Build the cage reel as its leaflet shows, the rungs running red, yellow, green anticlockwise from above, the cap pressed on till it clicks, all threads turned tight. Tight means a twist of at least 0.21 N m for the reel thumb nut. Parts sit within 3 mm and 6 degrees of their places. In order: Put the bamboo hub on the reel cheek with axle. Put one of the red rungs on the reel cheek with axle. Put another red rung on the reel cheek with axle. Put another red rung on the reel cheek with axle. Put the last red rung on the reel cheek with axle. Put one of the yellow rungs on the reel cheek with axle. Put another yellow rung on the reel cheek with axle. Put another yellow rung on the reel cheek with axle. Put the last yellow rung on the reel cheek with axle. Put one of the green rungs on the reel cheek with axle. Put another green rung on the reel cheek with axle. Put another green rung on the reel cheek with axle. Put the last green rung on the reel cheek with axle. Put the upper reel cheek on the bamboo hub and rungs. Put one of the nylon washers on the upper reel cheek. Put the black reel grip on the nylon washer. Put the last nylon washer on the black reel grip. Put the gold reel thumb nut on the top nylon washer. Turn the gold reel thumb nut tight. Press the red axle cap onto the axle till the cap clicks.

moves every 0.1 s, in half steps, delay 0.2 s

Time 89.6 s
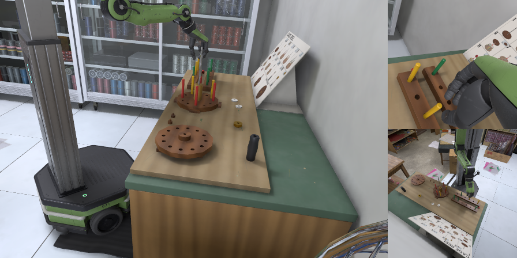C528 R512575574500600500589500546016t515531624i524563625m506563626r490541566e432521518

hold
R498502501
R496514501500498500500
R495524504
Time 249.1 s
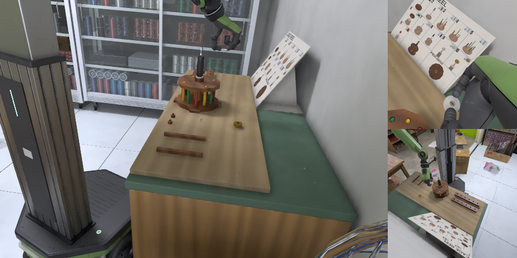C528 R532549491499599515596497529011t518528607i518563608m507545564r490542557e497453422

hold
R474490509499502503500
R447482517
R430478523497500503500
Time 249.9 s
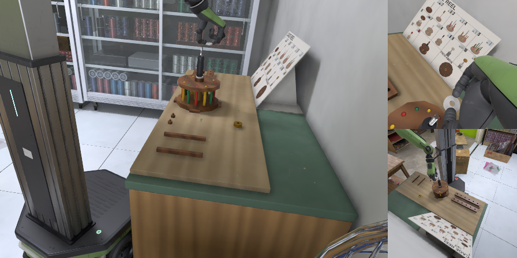C528 R516545496496599514595499531011t518528607i518563608m507545564r490542557e494456420

Rm500499502r500500502
Rm500499503r500499502
hold
hold
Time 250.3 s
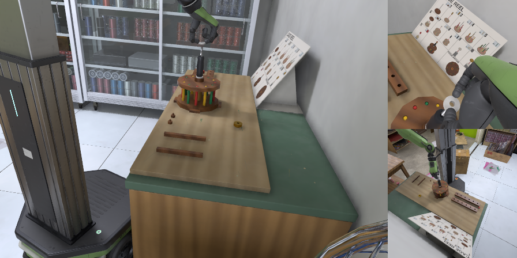C528 R513545497495599514594500534011t518527606i518563608m507544566r490542559e492459418

R500498500500500500500
R500502500
R499510498503498503500
R501518497503496503500
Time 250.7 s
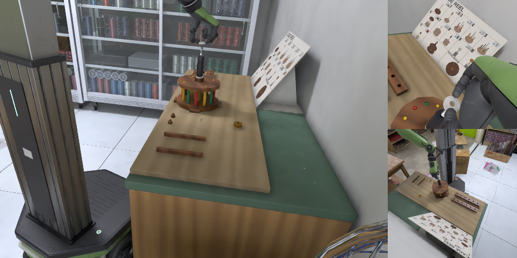C528 R513545497495599514594500534011t518527606i518563608m507544567r490541559e491459418

R502522499503494501500
R500518500502494499500
hold
R498502501
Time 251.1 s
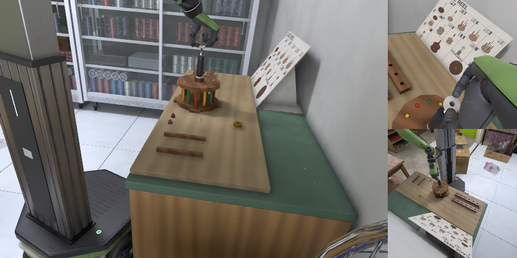C528 R513549497494599515593500537011t518527606i518563608m507544567r490541559e488463417

hold
hold
hold
hold
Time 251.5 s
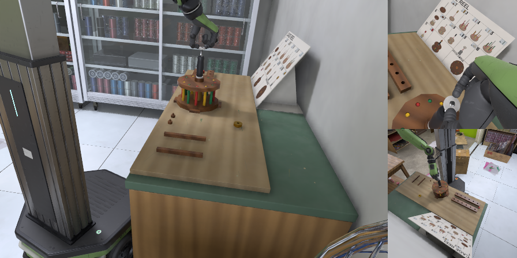C528 R513550497494599515593500538011t518527606i518563608m507544567r490541559e488463417

R499500503
hold
hold
R500514500499508498500
R500528500497514497500
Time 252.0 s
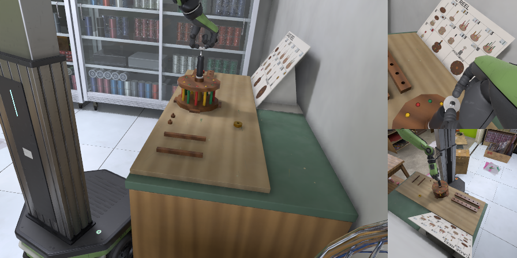C528 R513550497494599515593500538011t518527606i518563608m507544567r490541559e487464417

R498532501497514499500
R498526501497510499500
R500516500
R501506502500502500500
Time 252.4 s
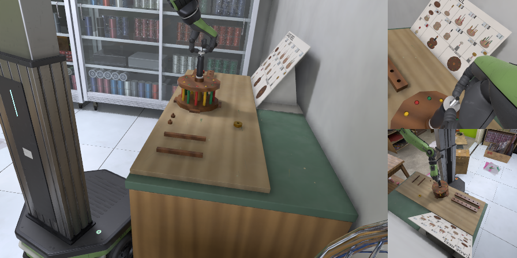C528 R513554497496599514595500531011t518527606i518563608m507544567r490541559e479474416

Rr500500501
hold
hold
Ri500499500r500500499
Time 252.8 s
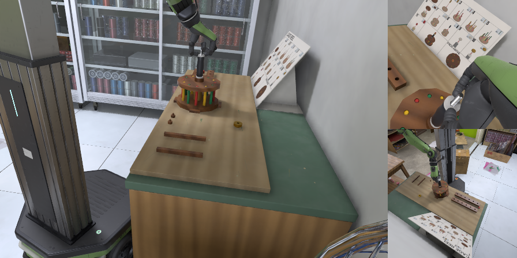C528 R513557497496599514596500528011t518527606i518563608m507544567r490541560e476477417

Rt500499500i500501500r500500499
Rt500497500i500502500
Rt500496501i500504500
Rt499495500i499505500
Rt499496500i499508499m500500503r500499503
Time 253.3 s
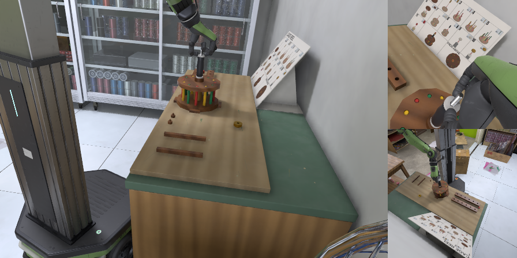C528 R513557497496599514596500528013t518525606i518564608m507544567r490541559e476478417

Rt499498500m500500505r500499505
Rm500500505r500499505
Ri500501500m500500504
Rr500500502
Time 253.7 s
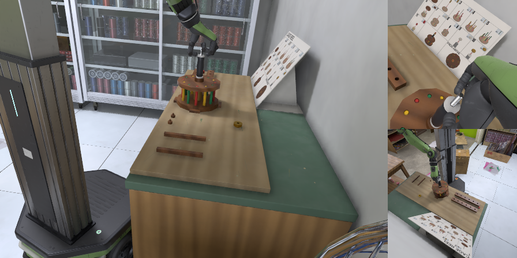C528 R513557497496599514596500528021t517521606i517572608m507543570r490540562e476478417

hold
hold
R500480500499500498500
R500458500
R500450500
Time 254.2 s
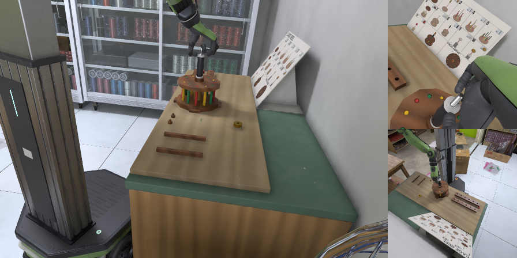C528 R513556497496599514596500528022t517521606i517573607m507543574r490540566e478476417

R501454496
R513468478490498497500
R526484461483498493500
R527500456481498494500
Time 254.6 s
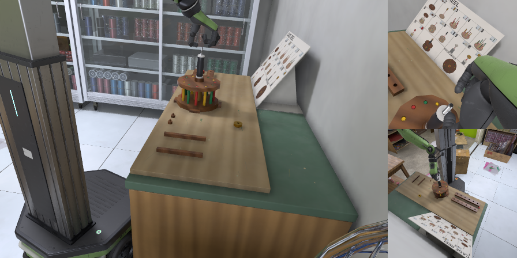C528 R514546496497599513596499528022t517521606i517573607m507543574r490540566e491461418

R518510462484496497500
R508508476
hold
hold
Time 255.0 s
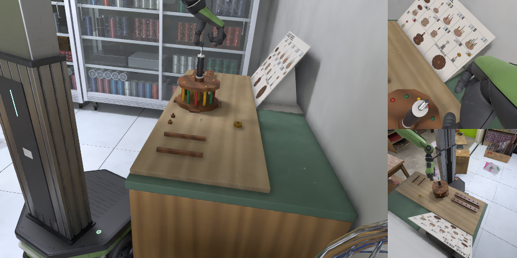C528 R519547487500600501595499531022t517521606i517573607m507543574r490540566e497452421

hold
hold
Rt501498504i499503506
Rt501490513i498513514
Rt501478517i498525516
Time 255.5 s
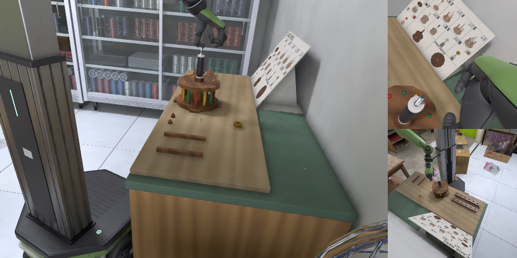C528 R519547487500600501595500531023t517521607i516574609m507543574r490540566e497452421

Rt501471512i500528509
Rt500477504i501518502
Rt498488499i501507499
Rt497495499
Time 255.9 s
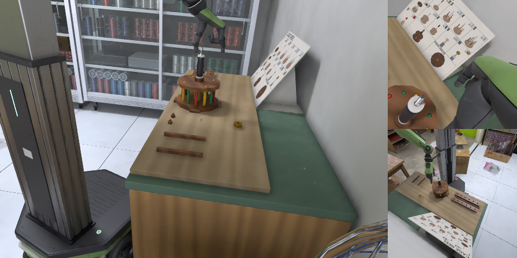C528 R519547487500600501595500531066t518492624i515604624m507543574r490540566e497452421

hold
Rt499499500
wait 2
R508514487498504501500t500502500i500496501
R515528471498508501500t500510502i500484502
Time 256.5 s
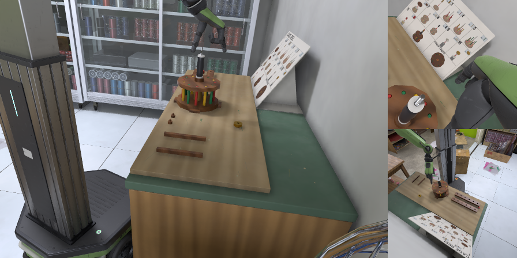C528 R519547487500600501595500531072t515487623i515605624m507543574r490540566e497452421

R524540460498512501500t500512501i500483501
R531546455500514500500t500515501i500486501
R535550454500514500500t500512500i500488500
R536550453500514500500t500512500i500487500
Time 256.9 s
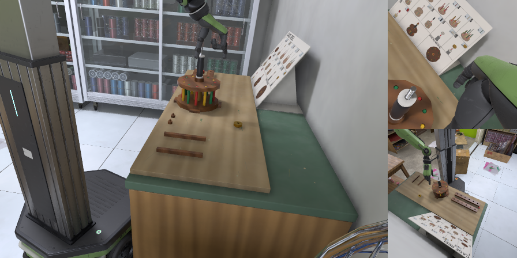C528 R523553480500600500597500524053t515498625i515589625m507543574r490540566e491458417

R538550452500514500500t500512500i500489500
R539550454499514498500t500511500i500495500
R538550457499516498500t500501500i500498500
R538550459501516497500t500504500i500492499m500500498r500500498
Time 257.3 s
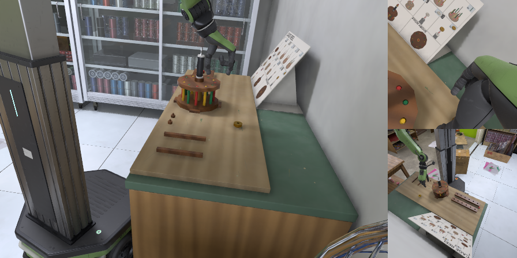C528 R530564470500600500599500514031t515513625i515576626m507543574r490540566e484467415

R540552458501516497500i500499500m500500501r500500501
R540552458499518498500t500504500m500500501r500500501
R538554459499518498500
R535554460499518498500t500501500
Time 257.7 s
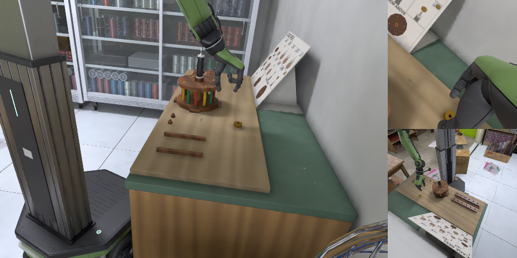C528 R538576460501600500600499502025t515517625i515572625m507543574r490540565e477478419

R530552464499518498500
R523548470500516500500
R516538479498512501500
R511526488498508501500
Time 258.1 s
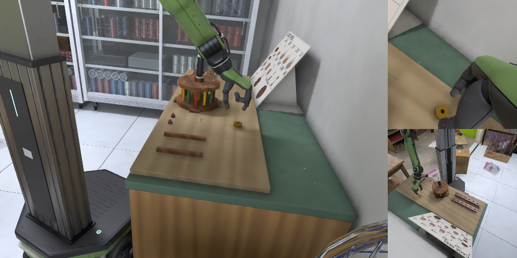C528 R544588452502600500599498489025t515519625i515574626m507543575r490540566e475489427

R505512496500504500500
R502502499
hold
hold
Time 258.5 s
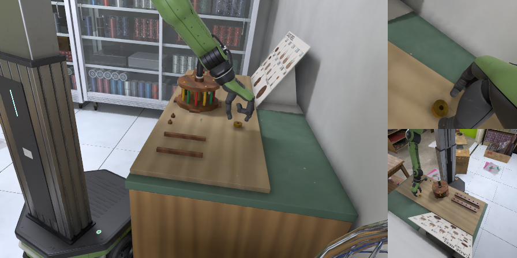C528 R546593449501600500599499484025t515519625i515574626m507543575r490540566e474492431

hold
hold
R502500499
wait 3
R501512504
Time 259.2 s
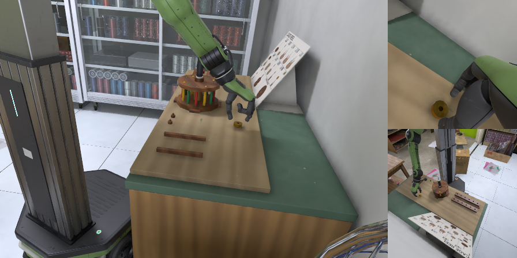C528 R546593449501600500599499484025t515519625i515574626m507543575r490540566e474492431

R501526508501500502500
R501530508
R504522505
R501512504
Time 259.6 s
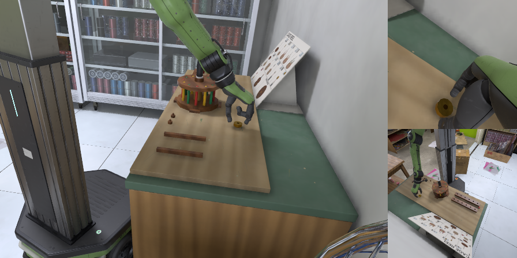C528 R546597450500600500599500484025t515519625i515574626m507543575r490540566e474495436

hold
hold
Rt500505500i500496500
Rt500513500i500488500
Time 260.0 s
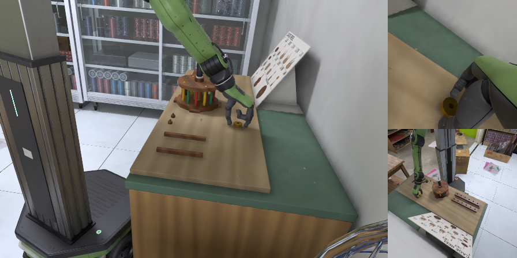C528 R546599451500600500599500484025t515519625i515574626m507543575r490540566e475496439

Rt500505499i500496499m500500499r500500499
Rt500502500i500497500m499500500r500500499
Rt500503499i500496499
Rt500508498i501491498m500500498r500500499
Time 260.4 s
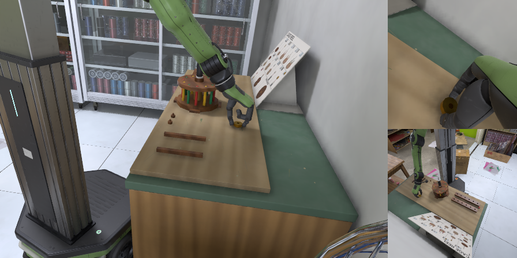C528 R546599451500600500599500484015t515525625i515568625m507544574r490540566e475496439

R500500500t501513497i502487497m500500497r500500497
hold
R500500500500502500500i501488497m500500497r500500497
Rm500500497r500500497
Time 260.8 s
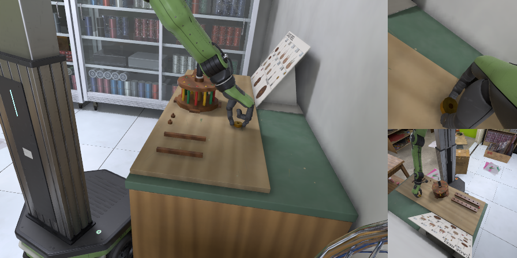C528 R547599451500600500599500484013t515526624i516566625m506544572r490540563e475496439

Ri501489497m500500497
Rm500500497r500500497
hold
R498496501m500500497r500501497
R498484501
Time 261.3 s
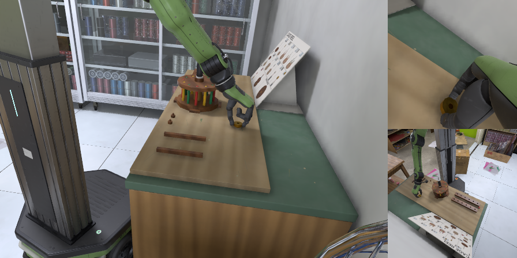C528 R547599451500600500599500483013t515526624i516566625m506544568r490540559e475497439

R499466503499500498500m500500497r500501498
R496444514499492496500
R489426529499482496500m500501498r500501499
R482416545501474496500
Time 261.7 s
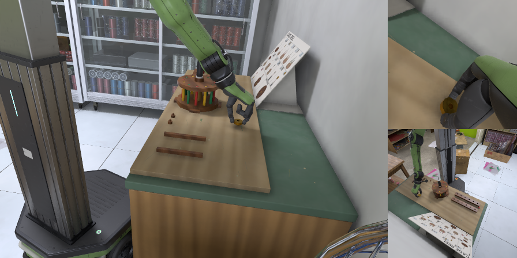C528 R547594451501600500599499484013t515526624i516566625m506544565r490541557e475492431

R475414554501474497500
R468416560500474500500
R462420560500474500500
R458424562501474502500
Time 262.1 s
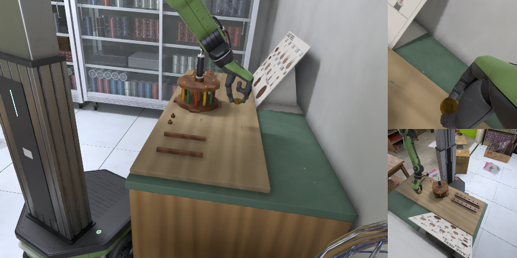C528 R543575461504600500600496502014t515526624i516566625m506545563r490542556e480477419

R456426560501476502500
R451428560499478503500
R447430561499480503500
R444434562499482503500
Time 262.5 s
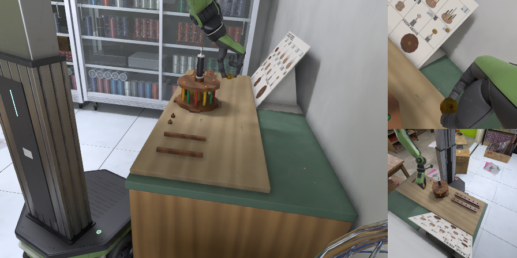C528 R536561473504600500598496518014t515526624i516566625m506545563r490542556e488464417

R441436561499482503500
R439444560500482500500
R437456556502480499500
R447472542502482499500
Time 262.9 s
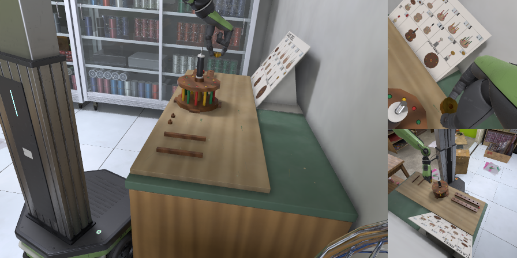C528 R523545488503600500594498534014t515526624i516566625m506545563r490542556e501448424

R460488531502486499500
R479498518
R494502508502498499500
R501502504
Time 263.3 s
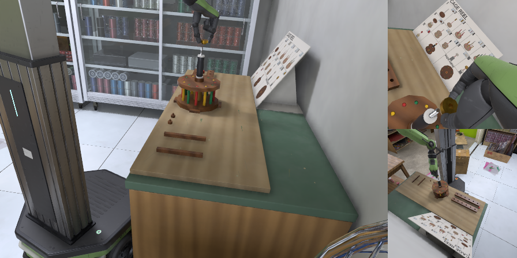C528 R513540497503600502590496544014t515526624i516566625m506545563r490542556e495456420

hold
hold
R500506500499500498500
R503516501
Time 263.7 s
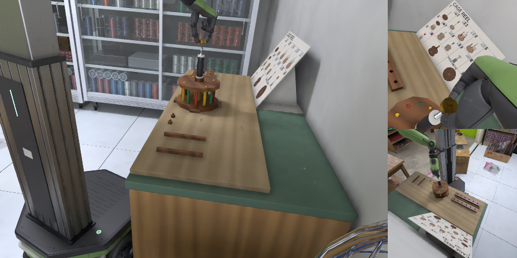C528 R513540497504600502590496544014t515526624i516566625m506545563r490542556e494457420

R503522501499498498500
R501522502
R499514503500500500500
R499506503t503512497r500501500
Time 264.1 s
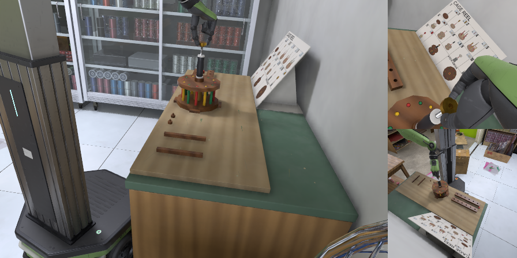C528 R513544497504600501589496545014t515526624i516566625m506545563r490542556e487466418

hold
hold
R500508500
R500516500500500500500
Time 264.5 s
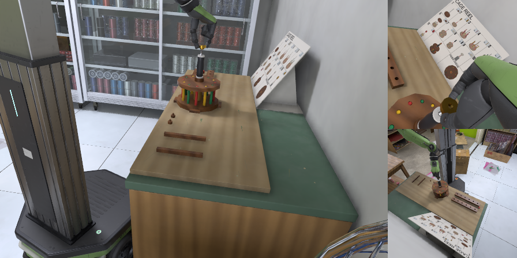C528 R513545497504600501589496545014t516526624i515566625m506545563r490543556e486467418

R501520502
R499516503500500500500
R499510503
hold
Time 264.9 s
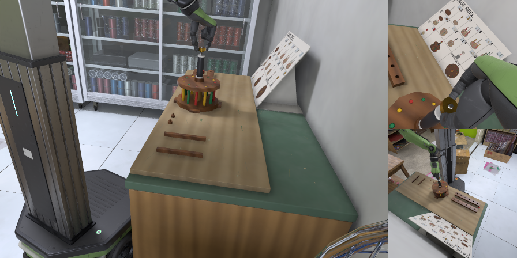C528 R513549497504600500589496544014t516526624i515566625m506545563r490543556e482473417

hold
Rt501511497m500500501
Rt500500499i500500499m500500502r500500502
Rt500495500i500505500m500500503r500499502
Rt496496500i504504500r500499503
Rt490499500i511501500m500500502
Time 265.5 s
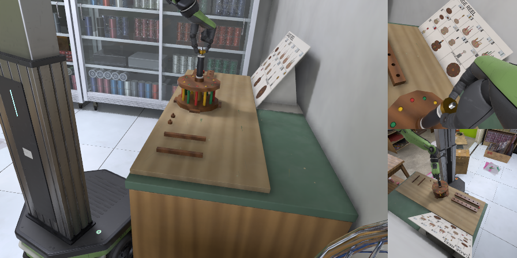C528 R513549497504600500589497545015t515525624i515567625m506545564r490543557e481473417

Rt484505500i515495500m500500502r500500502
Rt485508500i514493500
Rt493509500i507492500m500500502r500500501
Rt502511500i498490499r500500501
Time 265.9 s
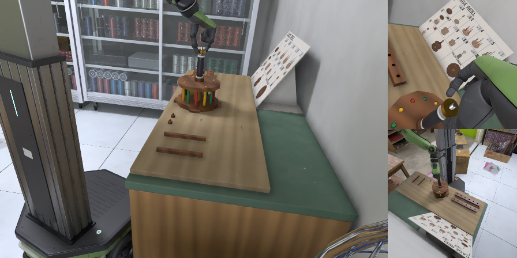C528 R513549498504600501589496545016t503525624i528567625m506545567r490542560e481473418

Rt509513499i493487497
Rt512510500i493490497r500500501
Rm500500501
Rt512508499i495493497
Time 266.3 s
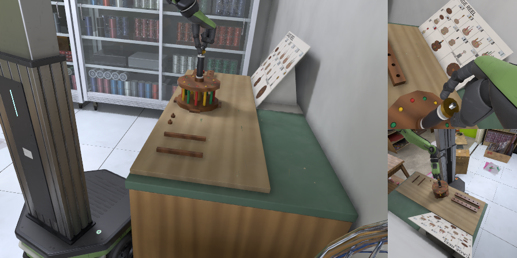C528 R513549497504600500590497544004t500532624i530558625m506544569r490542561e481473417

Rt512508498i494493497
Rt513509497i493493496
Rt513510497i492493496r500500501
R498500501500500500500t514511497i493491497
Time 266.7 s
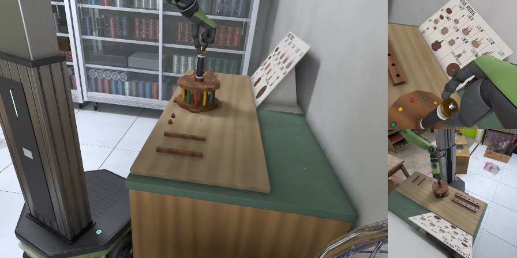C528 R513549497504600500589497545008t504529625i527560625m506544569r490542561e481473417

Rt513513497i494490497
Rt511514496i496489497
Rt506500500i496501500
Rt504498500i498503500
